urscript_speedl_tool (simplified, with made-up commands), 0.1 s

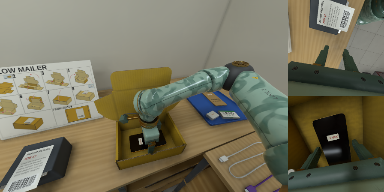R 15 394 215, -1 100 0, -22 0 98, 87. L -399 240 47, 1 100 0, 34 0 -94, 40. Base. Head -20 37. Camera 410, 0 60 80, 100 0 0

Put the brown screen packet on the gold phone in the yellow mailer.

right: speedl(in_tool([-0.005, -0.007, -0.126, 0.00, 0.00, 0.00]), a=5)
right: rq_move(54)
left: speedl(in_tool([0.000, 0.000, 0.000, 0.00, 0.00, 0.00]), a=5)
left: rq_move(162)
set_base([0.000, 0.000, 0.00])
set_head([0.00, 0.00])
